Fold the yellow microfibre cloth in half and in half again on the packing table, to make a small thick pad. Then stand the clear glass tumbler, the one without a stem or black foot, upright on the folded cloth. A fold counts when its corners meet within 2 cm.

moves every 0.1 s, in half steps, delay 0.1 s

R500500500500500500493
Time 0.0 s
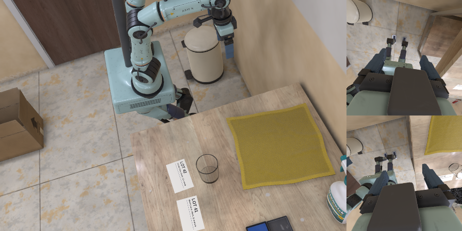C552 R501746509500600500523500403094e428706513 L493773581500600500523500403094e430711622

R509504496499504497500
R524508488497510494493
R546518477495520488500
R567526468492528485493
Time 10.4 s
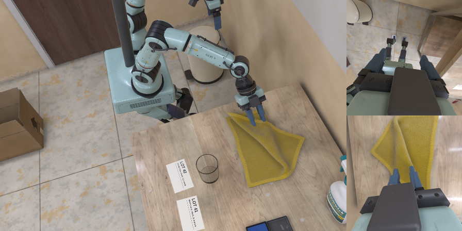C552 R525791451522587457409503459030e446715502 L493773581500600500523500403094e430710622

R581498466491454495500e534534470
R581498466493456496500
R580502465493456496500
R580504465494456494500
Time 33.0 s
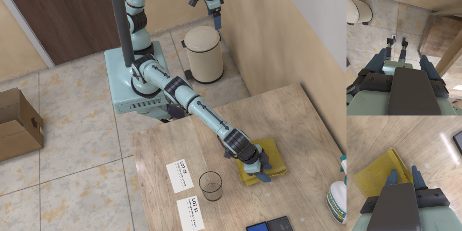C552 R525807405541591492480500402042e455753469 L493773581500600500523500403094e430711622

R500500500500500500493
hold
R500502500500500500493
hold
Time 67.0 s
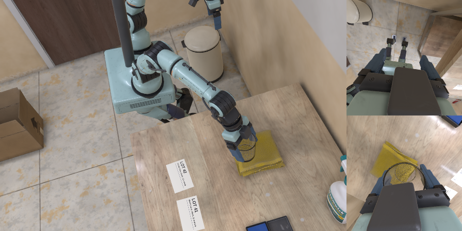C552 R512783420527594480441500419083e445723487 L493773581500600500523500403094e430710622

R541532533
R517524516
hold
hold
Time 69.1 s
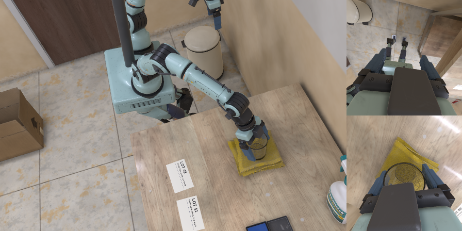C552 R521798428528594480441500419094e448726485 L493773581500600500523500403094e430710622

hold
R496492503
R493476505
R488456510
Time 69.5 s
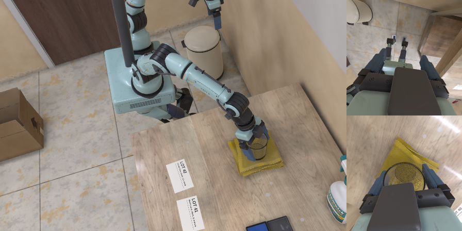C552 R521798428528594480441500419094e448726485 L493773581500600500523500403094e430710622

R482440513
R478430516
R475424518
R471420525
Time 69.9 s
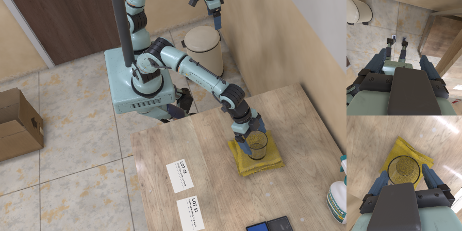C552 R518788430528594480441500419094e445722489 L493773581500600500523500403094e430710622

R463414532
R457412538
R452410543
R457422538
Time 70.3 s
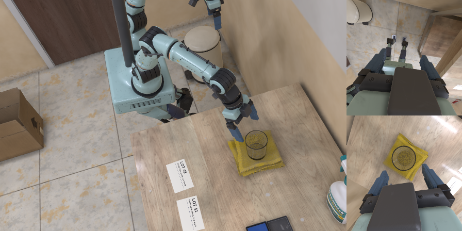C552 R511773435528594480441500419094e441715497 L493773581500600500523500403094e430710622

R465440531
R478462520
hold
hold
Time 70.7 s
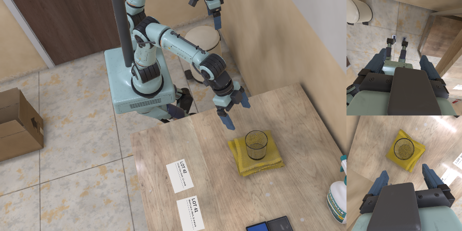C552 R506763441528594480441500419094e436710505 L493773581500600500523500403094e430710622

hold
hold
hold
hold
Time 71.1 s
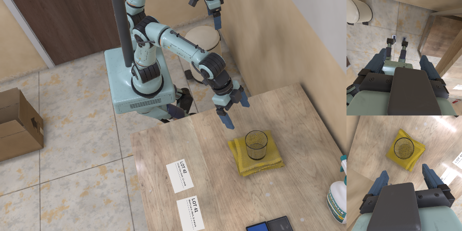C552 R505763441528594480441500419094e436710505 L493773581500600500523500403094e430710622

hold
hold
hold
hold
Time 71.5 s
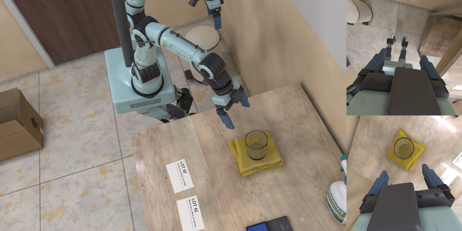C552 R506763441528594480441500419094e436710505 L493773581500600500523500403094e430710622

done
